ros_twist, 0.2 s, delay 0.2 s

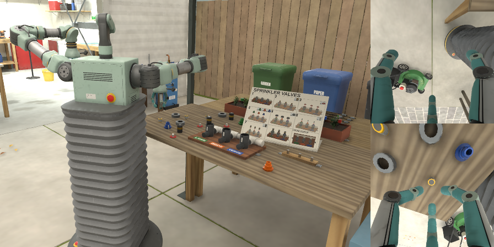R 455 -127 110, -1 0 -100, -83 55 1, 42, tips 0 -29 146, 25 14 146, -25 14 147. L 334 387 312, 0 0 -100, 0 -100 0, 142, tips 0 82 147, 71 -41 147, -71 -41 147. Base. Camera -1358 -730 644, 92 22 -32, 24 -97 2

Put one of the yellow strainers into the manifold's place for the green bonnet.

right_twist: {linear: {x: 0.001, y: 0.002, z: -0.065}, angular: {x: 0.00, y: 0.00, z: 0.00}}
right_gripper: {position: 0.042}
right_thumb: {thumb_x: 0.000, thumb_y: 0.000, thumb_z: 0.000}
right_index: {index_x: 0.000, index_y: 0.000, index_z: 0.000}
right_middle: {middle_x: 0.000, middle_y: 0.000, middle_z: 0.000}
left_twist: {linear: {x: 0.000, y: 0.000, z: 0.000}, angular: {x: 0.00, y: 0.00, z: 0.00}}
left_gripper: {position: 0.142}
left_thumb: {thumb_x: 0.000, thumb_y: 0.000, thumb_z: 0.000}
left_index: {index_x: 0.000, index_y: 0.000, index_z: 0.000}
left_middle: {middle_x: 0.000, middle_y: 0.000, middle_z: 0.000}
cmd_vel: {linear: {x: 0.000, y: 0.000}, angular: {z: 0.00}}
